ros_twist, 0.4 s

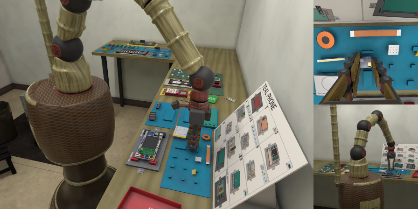R 367 -510 26, 0 0 -100, -66 -76 0, 25. Camera -65 -991 577, 42 75 -51, 88 -48 2

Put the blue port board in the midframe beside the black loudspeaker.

twist: {linear: {x: -0.087, y: 0.115, z: 0.079}, angular: {x: 0.00, y: 0.00, z: -0.01}}
gripper: {position: 0.021}
